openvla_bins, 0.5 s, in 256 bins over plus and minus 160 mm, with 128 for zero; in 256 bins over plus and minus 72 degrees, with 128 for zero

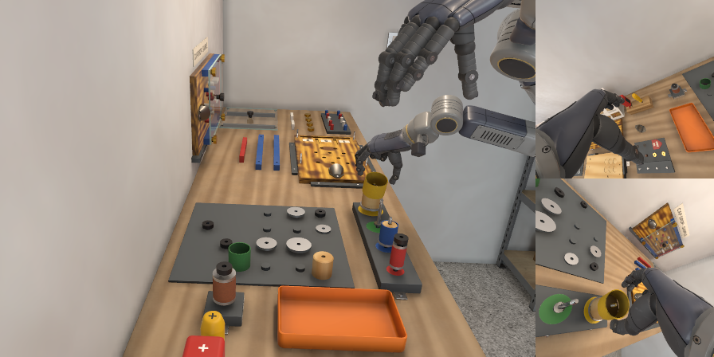R 279 -11 1139, -2 75 66, -88 -32 34, 66, tips 15 6 124, 24 87 125, 6 88 125, -10 40 66, -21 39 59. L 189 -104 529, -3 91 41, 97 -7 23, 96, tips 15 12 123, 21 -106 124, 4 -106 125, -13 -107 122, -28 -104 102. Base. Camera 574, 4 -91 -41

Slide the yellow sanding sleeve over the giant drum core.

127 142 135 130 127 128 177 128 128 128 128 128 128 128 128 128 128 128 128 128 128 128 128 128 128 128 128 128 255 128 128 128 128 128 128 128 128 128 128 128 128 128 128 128 128 128 128
